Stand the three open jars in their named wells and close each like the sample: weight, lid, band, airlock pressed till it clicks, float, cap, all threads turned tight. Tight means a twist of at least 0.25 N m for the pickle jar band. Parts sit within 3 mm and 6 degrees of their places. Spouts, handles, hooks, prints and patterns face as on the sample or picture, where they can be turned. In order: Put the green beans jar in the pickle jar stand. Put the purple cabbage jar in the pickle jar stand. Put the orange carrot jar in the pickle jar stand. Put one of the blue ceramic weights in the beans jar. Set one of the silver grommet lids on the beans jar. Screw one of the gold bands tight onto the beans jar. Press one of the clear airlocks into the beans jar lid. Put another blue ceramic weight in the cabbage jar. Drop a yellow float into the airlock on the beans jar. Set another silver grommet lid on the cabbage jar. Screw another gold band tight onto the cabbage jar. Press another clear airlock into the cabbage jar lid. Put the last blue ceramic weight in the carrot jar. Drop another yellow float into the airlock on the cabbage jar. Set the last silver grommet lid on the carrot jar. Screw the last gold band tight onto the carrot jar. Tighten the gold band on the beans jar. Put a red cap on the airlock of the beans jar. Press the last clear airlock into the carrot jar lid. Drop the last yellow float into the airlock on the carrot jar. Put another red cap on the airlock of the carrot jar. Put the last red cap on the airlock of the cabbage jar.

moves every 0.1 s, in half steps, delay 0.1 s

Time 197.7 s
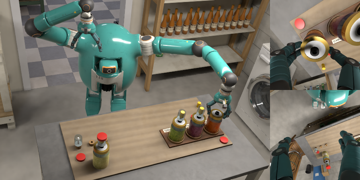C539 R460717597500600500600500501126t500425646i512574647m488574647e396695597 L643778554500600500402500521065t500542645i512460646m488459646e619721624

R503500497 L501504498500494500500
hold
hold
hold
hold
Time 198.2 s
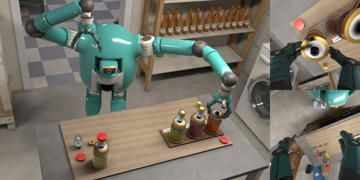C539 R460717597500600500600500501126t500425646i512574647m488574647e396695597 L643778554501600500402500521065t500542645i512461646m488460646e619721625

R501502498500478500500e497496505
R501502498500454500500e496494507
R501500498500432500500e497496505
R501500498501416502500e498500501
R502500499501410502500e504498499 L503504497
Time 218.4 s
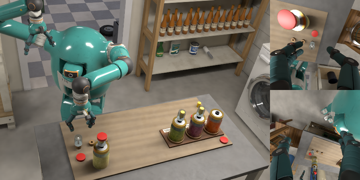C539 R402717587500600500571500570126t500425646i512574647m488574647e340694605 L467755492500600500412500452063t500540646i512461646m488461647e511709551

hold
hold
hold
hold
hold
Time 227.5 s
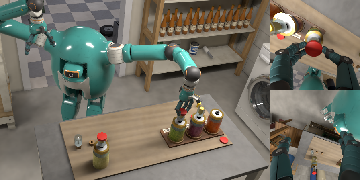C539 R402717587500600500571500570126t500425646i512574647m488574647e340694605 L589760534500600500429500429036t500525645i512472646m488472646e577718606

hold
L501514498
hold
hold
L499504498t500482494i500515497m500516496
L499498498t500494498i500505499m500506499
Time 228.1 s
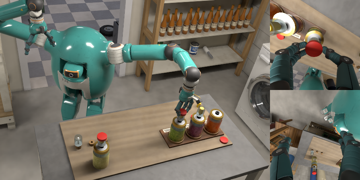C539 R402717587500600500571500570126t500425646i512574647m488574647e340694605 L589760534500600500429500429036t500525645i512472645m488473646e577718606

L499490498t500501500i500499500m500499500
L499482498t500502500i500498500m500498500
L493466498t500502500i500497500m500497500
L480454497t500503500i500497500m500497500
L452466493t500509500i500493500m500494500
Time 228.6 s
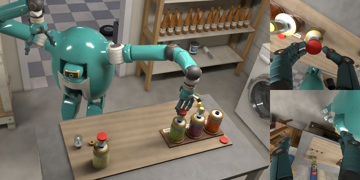C539 R403717587499600500571501570126t500425646i512574647m488574647e341694605 L588756533500600500429500429041t500528645i512469646m488470646e576718605

L425482486t500509500i500495500
L407498481m500496500
L401510481
L399520481
L399524481501498502500
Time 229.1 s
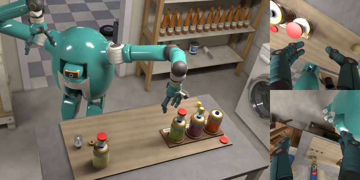C539 R403717587499600500571501570126t500425646i512574647m488574647e341694605 L569752530500600500429500429056t500537645i512464646m488464646e575717601

L399526481
L401526481
L401528481500500500500
L401530481e475492457
L401532481
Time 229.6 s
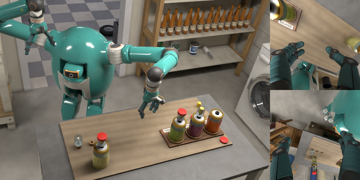C539 R403717587499600500571501570126t500425646i512574647m488574647e341694605 L541759525500600500430500428057t500538645i512464646m488464646e571716592

L401532481
L403534482
L403534482
L403534480
L403536480500498500500e448498442
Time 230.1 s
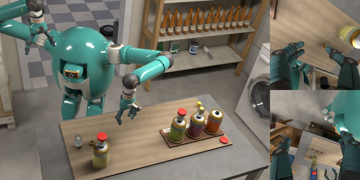C539 R403717587499600500571501570126t500425646i512574647m488574647e341694604 L512769520500600500430500429057t500538645i512464646m488464646e560715575

L403536482
L403534482
L403538482
L403536480
L403536480
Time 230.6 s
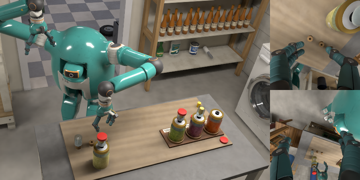C539 R403717587499600500571501570126t500425646i512574647m488574647e341694605 L489778515500600500431500428057t500538645i512464646m488464646e547716563

L405536482
L417532487e432510466
L432526488
L452518491499498502500
L467516495
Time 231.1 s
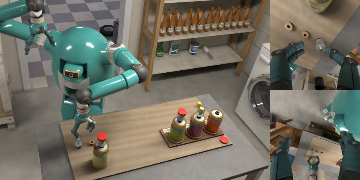C539 R403717587499600500571501570126t500425646i512574647m488574647e341694605 L465786511500600500431500428057t500538645i512464646m488464646e528720552

L482508497
hold
hold
hold
L499506498499500498500t500495500i500505500m500505500
L497512497
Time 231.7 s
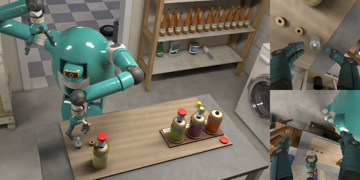C539 R403717587499600500571501570126t500425646i512574647m488574647e340694605 L461789510499600500431499427057t500538645i512464646m488464646e524721550

L497520497
L499526498t500496500i500504500m500505500
L502528499t500496500i500504500m500505500
L501526502t500496500i500504500m500505500
L500518500t500496500i500504500m500505500
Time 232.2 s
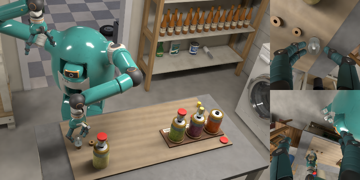C539 R403717587499600500571500570126t500425646i512574647m488574647e340694605 L460795510500600500431500427043t500531645i512470646m488471646e523724549

L500510500t500496500i500504500m500505500
Lt500496500i500504500m500505500
L500502500t500496500i500504500m500505500
Lt500501500m500500501
Lt500494498i500504499m500505498
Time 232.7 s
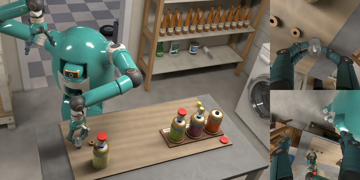C539 R403717587499600500571501570126t500425646i512574647m488574647e340694605 L460797510500600500431500427034t500526645i512475646m488477647e523725549

Lt500478492i500516495m500517494
L500500500t500464482i500526490m500528488
L500492500t500462479i500530487m500531486
L500480500t500463479i500531487m500532486
L502464499t500464480
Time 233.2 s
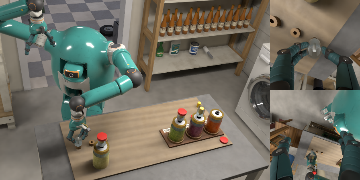C539 R403717587499600500571500570126t500425646i512574647m488574647e340694605 L460796510500600500431500427028t500522644i512476646m488478646e523724549

L508450500t500469484i500527489m500528488
L531440499t500474489i500523492m500524491
L553436497
L572434496500498500500t500474489
L578434496
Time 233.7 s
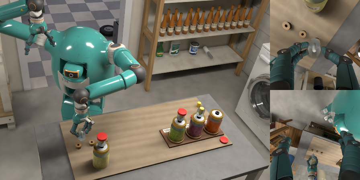C539 R403717587499600500571500570126t500425646i512574647m488574647e340694605 L467783509500600499431500427029t500523644i512476646m488478646e528719552

L582434495e547468532
L584436494e545472533
L586438494
L586440496502498499500
L586438496
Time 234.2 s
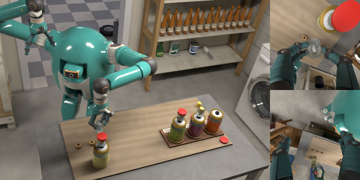C539 R403717587499600500571500570126t500425646i512574647m488574647e340695604 L489766508500600500432500427029t500523644i512476646m488478646e542713561

L586440494
L586442494
L588444493499498498500
L588444495
L586446496
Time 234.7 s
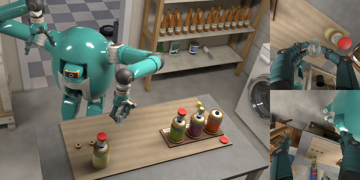C539 R403717587499600500571500570126t500425646i512574647m488574647e340694604 L512749506500600500433500426029t500523644i512476646m488478646e550710568

L577456494500498500500
L563466496e503486512
L547480497
L532488497
L518500497
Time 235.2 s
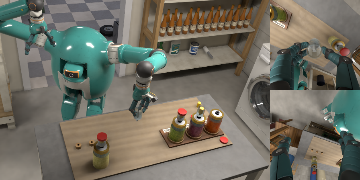C539 R403717587499600500571501570126t500425646i512574647m488574647e340694605 L532738505500600500434500425029t500523644i512476646m488478646e552707572

hold
L500500500
hold
hold
B498503501
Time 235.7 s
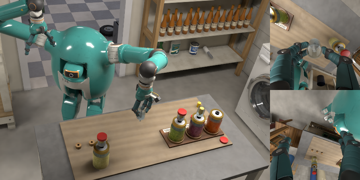C539 R403717587499600500571500570126t500425646i512574647m488574647e340694605 L533738505500600500434500425029t500523644i512476646m488478646e552707572

B494509502
B489516503
B485521504
B482526505
B479530506
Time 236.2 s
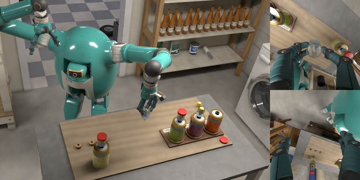C539 R410717589500600500571500571126t500425646i512574647m488574647e347694606 L541738508501600500435501424029t500523644i512476646m488478646e560707575

B477533506
B476535507
B475536507
B476535507
B477533506
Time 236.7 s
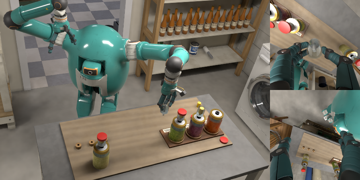C539 R431717597499600500569500573126t500425646i512574647m488574647e369694612 L564738519500600500437500423029t500523644i512476646m488478646e581707586

B479530506
B482526505
B485521505
B489516503
B493510502
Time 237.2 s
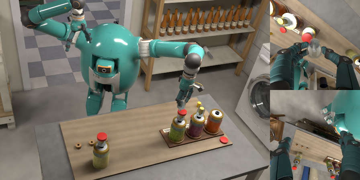C539 R450717604499600500567501574126t500425646i512574647m488574647e387694618 L585738528500600500438500421029t500523644i512476646m488478646e600707596

hold
B498504501
B495508502
B491515503
B487521504
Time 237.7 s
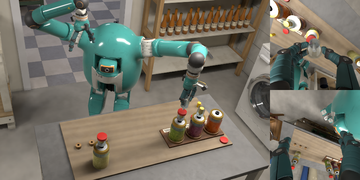C539 R453717604500600500567500574126t500425646i512574647m488574647e391694619 L589738530501600500439501421029t500523644i512476646m488478646e605707599

B484527505
Lt500475490 B482531505
B480533506
B479535507
B479536507
